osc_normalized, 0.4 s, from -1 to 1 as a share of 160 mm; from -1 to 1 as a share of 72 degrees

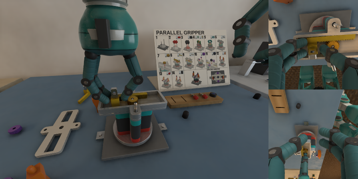R 339 -251 223, 0 31 -95, -100 -7 -2, 20, tips 0 -19 145, 12 18 147, -12 18 147. L 378 -2 133, 4 2 -100, -14 -99 -3, 22, tips 0 20 146, 12 -19 147, -12 -19 147. Base. Head -9 30. Camera 197 -15 250, 85 -14 -51, -16 -99 0

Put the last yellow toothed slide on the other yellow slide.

[0.000, 0.000, 0.000, 0.000, 0.000, 0.000, 0.68, 0.000, 0.000, 0.000, 0.000, 0.000, 0.000, 0.000, 0.000, 0.000, -0.015, 0.039, 0.025, 0.037, 0.024, 0.097, 0.64, 0.000, 0.000, 0.000, 0.000, 0.000, 0.000, 0.000, 0.000, 0.000, 0.000, 0.000, 0.000, 0.000, 0.000]
